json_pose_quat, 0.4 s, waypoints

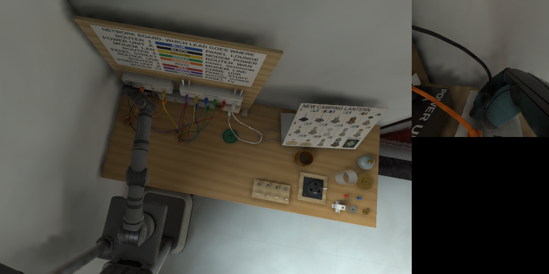R 735 183 190, 70 15 -70, -1 98 21, 0, tips 15 34 90, 17 40 91, 5 38 52. Base. Camera 323 -265 1356, 19 2 -98, 18 -98 1
{"arm": {"position": [0.735, 0.183, 0.190], "rotation": [0.373, 0.035, 0.922, 0.098], "gripper": 0.000, "thumb": [0.015, 0.034, 0.090], "index": [0.017, 0.040, 0.091], "middle": [0.005, 0.038, 0.052]}, "base": [0.000, 0.000, 0.000]}

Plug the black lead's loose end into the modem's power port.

{"arm": {"position": [0.737, 0.184, 0.186], "rotation": [0.373, 0.037, 0.922, 0.097], "thumb": [0.018, 0.054, 0.075], "index": [0.021, 0.022, 0.074], "middle": [0.005, 0.038, 0.053]}}
